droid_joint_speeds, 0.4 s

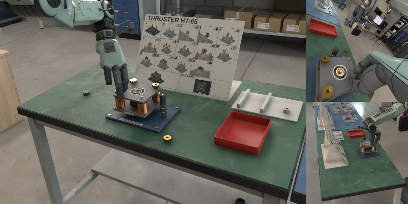R joints -28 44 33 -20 -108 148, 599 183 111, 2 0 -100, -50 -87 -1, 6, tips 27 46 147, 30 62 147, 9 79 151, -14 52 68. Torso joints 824. Base. Camera 18 -589 565, 60 64 -47, 71 -71 -5

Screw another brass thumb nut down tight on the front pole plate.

[-0.07, -0.23, 0.44, -0.25, -0.02, -0.52, 0.92, -0.001, -0.012, 0.002, 0.000, 0.011, 0.001, -0.001, 0.011, 0.002, 0.000, 0.000, 0.000, 0.000, 0.000, 0.000, 0.000]
